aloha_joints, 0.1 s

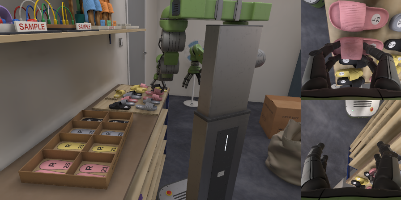R joints -9 -55 92 82 105 165 23, 356 -157 163, 0 0 -100, 0 100 0, 126, tips 18 -74 147, 18 74 147, -18 74 147, -18 -74 147. L joints -22 32 16 56 128 128 31, 602 16 71, 6 8 -99, 55 83 10, 50, tips 18 33 146, 18 -33 146, -18 -33 146, -18 34 146. Torso joints 755. Base. Camera -798 708 575, 85 -38 -36, -40 -91 1
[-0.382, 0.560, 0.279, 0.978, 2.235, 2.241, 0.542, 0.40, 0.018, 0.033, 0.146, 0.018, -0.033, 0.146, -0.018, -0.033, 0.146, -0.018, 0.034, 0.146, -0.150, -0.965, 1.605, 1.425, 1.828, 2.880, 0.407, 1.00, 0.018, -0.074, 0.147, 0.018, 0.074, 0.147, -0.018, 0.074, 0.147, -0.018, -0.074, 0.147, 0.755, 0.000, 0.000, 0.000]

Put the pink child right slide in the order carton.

[-0.380, 0.540, 0.357, 0.990, 2.149, 2.367, 0.461, 0.27, 0.018, 0.031, 0.146, 0.018, -0.028, 0.146, -0.018, -0.029, 0.146, -0.018, 0.029, 0.145, -0.150, -0.965, 1.605, 1.425, 1.828, 2.880, 0.407, 1.00, 0.018, -0.074, 0.147, 0.018, 0.074, 0.147, -0.018, 0.074, 0.147, -0.018, -0.074, 0.147, 0.755, 0.000, 0.000, 0.000]
